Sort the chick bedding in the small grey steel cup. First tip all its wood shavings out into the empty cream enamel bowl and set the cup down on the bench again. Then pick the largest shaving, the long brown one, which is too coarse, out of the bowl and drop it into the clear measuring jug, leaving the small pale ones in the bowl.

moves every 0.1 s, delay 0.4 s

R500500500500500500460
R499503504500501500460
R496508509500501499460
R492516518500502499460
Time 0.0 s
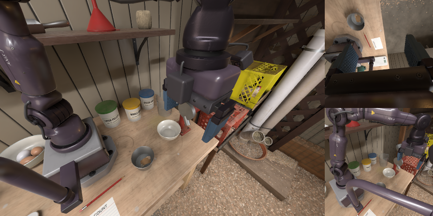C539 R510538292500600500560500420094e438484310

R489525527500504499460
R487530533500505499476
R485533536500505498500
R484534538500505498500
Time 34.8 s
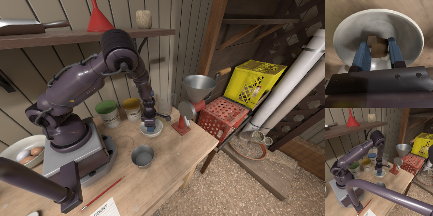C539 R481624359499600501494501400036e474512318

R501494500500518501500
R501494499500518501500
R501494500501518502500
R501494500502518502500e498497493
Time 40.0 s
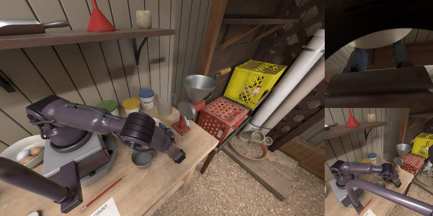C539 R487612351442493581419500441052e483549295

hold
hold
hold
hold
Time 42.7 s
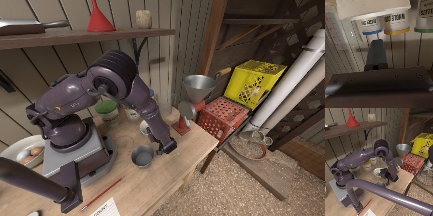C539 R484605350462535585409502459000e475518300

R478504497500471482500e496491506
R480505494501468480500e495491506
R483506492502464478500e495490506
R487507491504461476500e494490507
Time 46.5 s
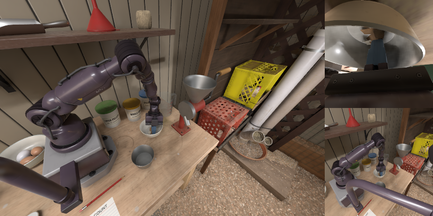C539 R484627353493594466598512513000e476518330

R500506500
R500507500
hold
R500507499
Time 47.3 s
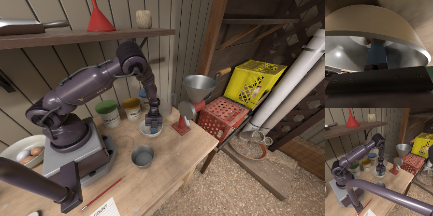C539 R483629353493594466598512513000e476520331

R500508499499500500510
R499509499499500500507
R499510499
R497510498
R496510498
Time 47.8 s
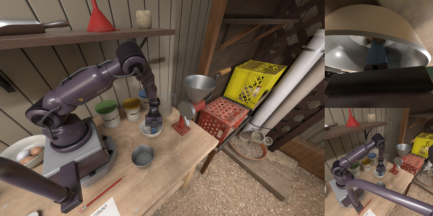C539 R483629353493594467598512513000e476519331

hold
hold
hold
hold
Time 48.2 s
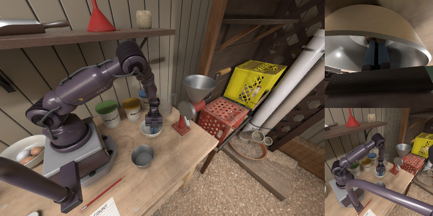C539 R484629353494594467599511513004e476519331

R496510498499500502505
R495510498
R495511498500500501500
hold
R495511498499500501500
hold
R495510498
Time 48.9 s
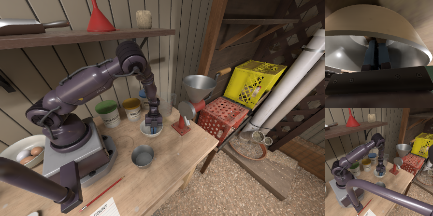C539 R484629353494594467599511513005e476519331

hold
hold
hold
hold
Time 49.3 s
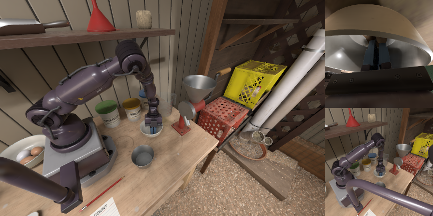C539 R483629353495594467599509513006e476519332

R496510498499500501504
R496510498499500501504
R496510498500500501503
R496511498
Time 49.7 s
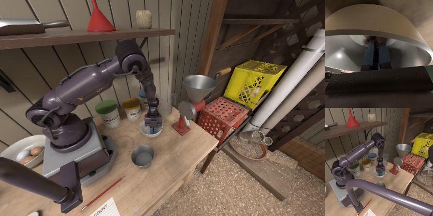C539 R483629353495594467599509513006e476519332

hold
R495510498
R495510498499500501500
hold
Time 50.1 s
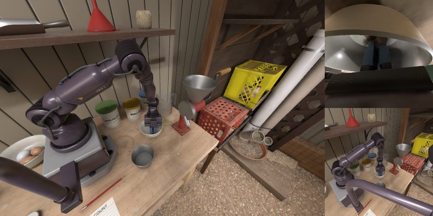C539 R483629353496594467599509514008e475518332

hold
R496511498
hold
hold
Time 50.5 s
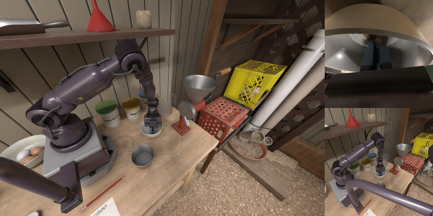C539 R483629353497594467599508513008e475518332

hold
hold
R498503499500500501500
R497505499499500501500
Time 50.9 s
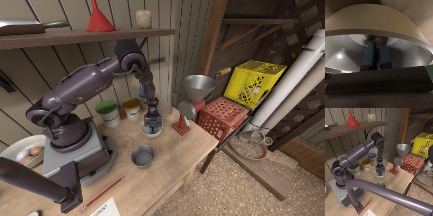C539 R483629353497594467599508514008e475518332

R497503499
R497501499499500501492
R497500499
R498500499500500501500
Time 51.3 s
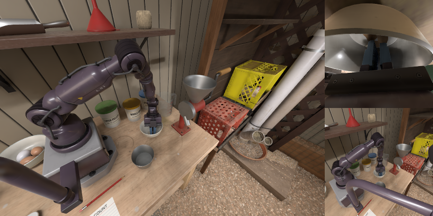C539 R483629353496595468599508513008e475518332

R498500500500500502500
R498501500500500503500
hold
R499503500
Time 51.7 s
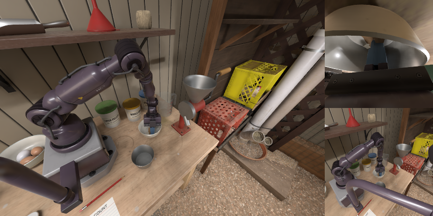C539 R482629353496594466599509513000e475518332

R500504500
R500506500
R499507499
R499509499
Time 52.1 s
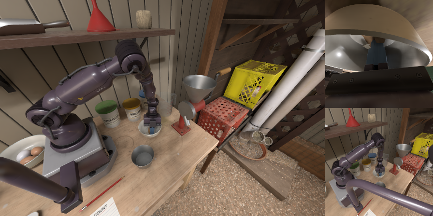C539 R481629353493594467598512513000e476519332

hold
hold
hold
hold
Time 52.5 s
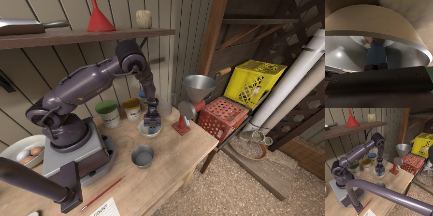C539 R481629353493594467598512513000e476519332

R499509499499500501510
R498510499499500501507
hold
R497510497
hold
R496510497
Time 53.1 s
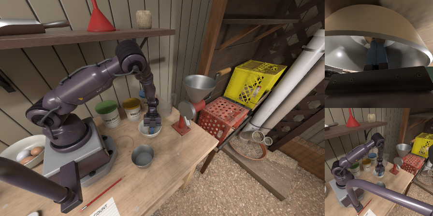C539 R481629353493594467598512513009e476519332

hold
hold
hold
hold
R496510497499500501505
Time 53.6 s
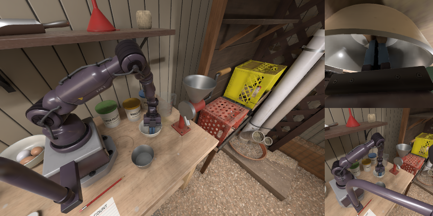C539 R481629353494594467598511513004e476519332

hold
R497510497
R497510497499500500500
hold
R496511497
hold
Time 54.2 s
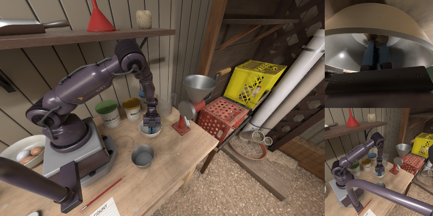C539 R481629353494594467599511513008e475518332

hold
hold
hold
R496511497499500501503
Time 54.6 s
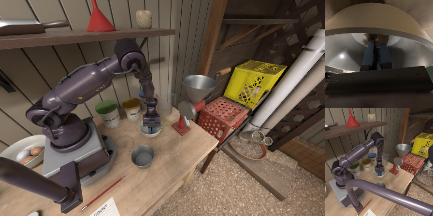C539 R481629353496594468599509513008e475518332

hold
R496510497
R496510497499500501500
R495510497499500500500
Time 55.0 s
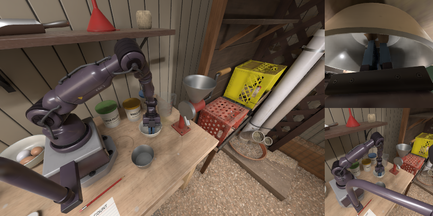C539 R481629353496594468599509513008e475518333

hold
R495511497
hold
hold
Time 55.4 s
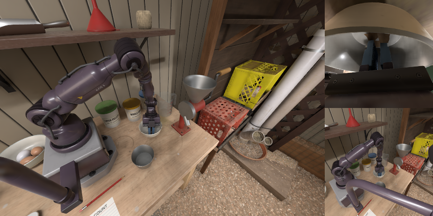C539 R481629353496595468599508513010e475517333

R495511497499500501503
R495510497499500501503
hold
hold
hold
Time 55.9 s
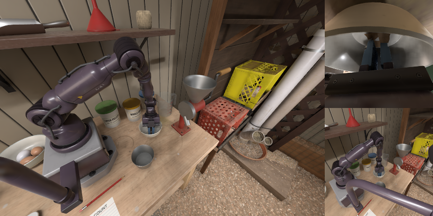C539 R481629353498595468599507513010e474517333

R495511497499500501500
hold
R495510497
hold
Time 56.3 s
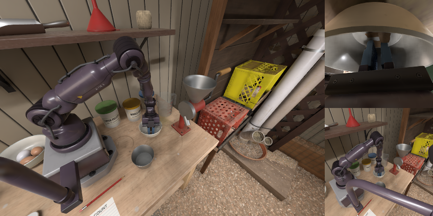C539 R480629353498595468599507513012e474517333

R496510497
hold
hold
R496510497499500501503
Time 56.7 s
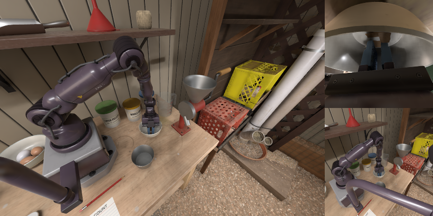C539 R480629353499595468599506513012e474517334

R496510497499500501503
hold
R496510497
hold
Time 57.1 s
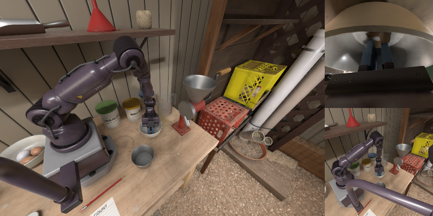C539 R480629353498595468599506513013e474517334

hold
R496511497
hold
hold
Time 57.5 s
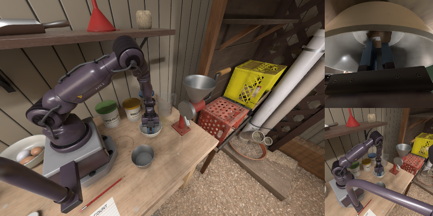C539 R480629353499595468599506514014e474516334

hold
hold
hold
R496510497498500502497
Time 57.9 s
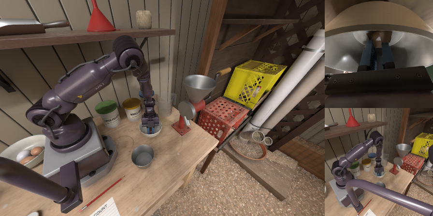C539 R480629353499595468599505514014e474516334

hold
R496511497499500501505
hold
hold
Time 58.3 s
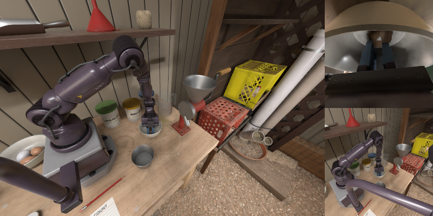C539 R480629353499595468599505514016e474516334

R498510497498500502500
hold
hold
hold
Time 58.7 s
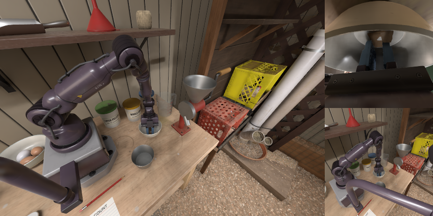C539 R479629353500595468599505514017e473516334

hold
hold
hold
hold
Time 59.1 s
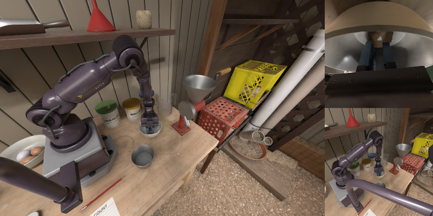C539 R479629353499595468599505514017e474516334

hold
R499499499499500501500
R499496499499500501483
R500490502502501501500
R500483505506501501500
R502480509511500500500
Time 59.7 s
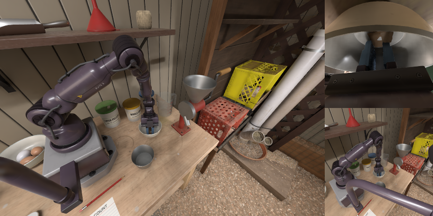C539 R479629353499595468599505514017e474516334

R503482512514500499500
R503483513515501499500
R502485512515501499500
R502489510512500499500
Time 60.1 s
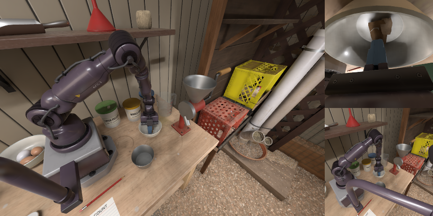C539 R479625354498596472599506513000e472513331

R502493507507500499500
R501496503503500500500
hold
hold
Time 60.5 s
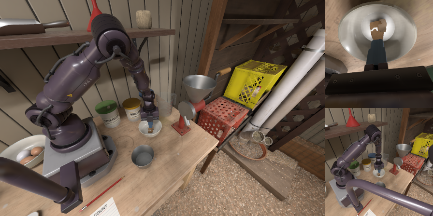C539 R480617359499600493599502513000e468506323

hold
R499502498499499499500
R499503497497496498500
R498505496495493496500
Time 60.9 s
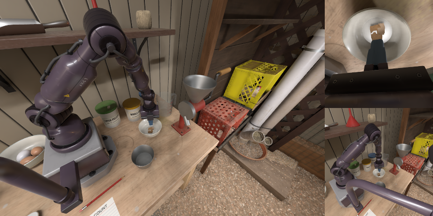C539 R481615361500600500599500514000e468504320

R498507494494491494500
R497508493493488493500
R497509491491487493500e497501520
R497509492491487493500
R497509492491488493500
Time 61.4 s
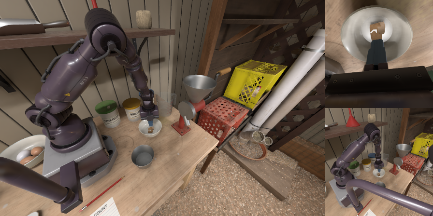C539 R480616359503600496598498519000e467504324

R498508493492489493500
R498508494493490494500
R500510496495493496500
R502513500498497498500
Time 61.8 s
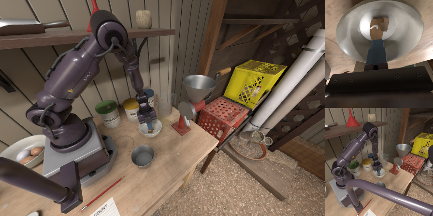C539 R479620356515598486592491538000e465504333

R504512502
R504509502
R502506501
R500504501
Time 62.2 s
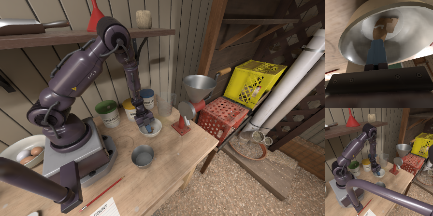C539 R478624354526594479585488552000e465507340

R500503500
R500504500
R501506499
R501507499
